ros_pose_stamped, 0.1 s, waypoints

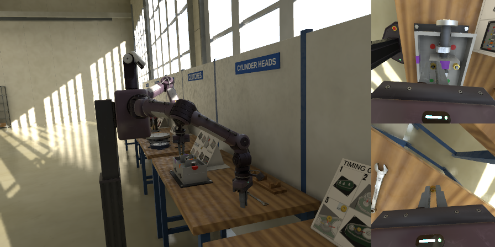R 466 -530 42, 0 -1 -100, -79 -61 0, 12. L 351 99 154, 0 1 -100, 100 -6 0, 12. Base. Camera -65 -1566 579, 26 96 -13, 96 -27 -6
right_pose: {position: {x: 0.4660, y: -0.5300, z: 0.0422}, orientation: {x: 0.897, y: -0.443, z: 0.003, w: 0.001}}
right_gripper: {position: 0.0121}
left_pose: {position: {x: 0.3509, y: 0.0990, z: 0.1540}, orientation: {x: -0.727, y: -0.687, z: -0.005, w: 0.004}}
left_gripper: {position: 0.0121}
base: {forward: 0.0000, left: 0.0000, turn_left: 0.000}

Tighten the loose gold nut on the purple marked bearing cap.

right_pose: {position: {x: 0.4660, y: -0.5294, z: 0.0416}, orientation: {x: 0.895, y: -0.446, z: 0.004, w: 0.002}}
right_gripper: {position: 0.0000}
left_pose: {position: {x: 0.3506, y: 0.0989, z: 0.1554}, orientation: {x: -0.946, y: -0.324, z: -0.005, w: 0.004}}
left_gripper: {position: 0.0001}
base: {forward: -0.0002, left: -0.0007, turn_left: 0.001}
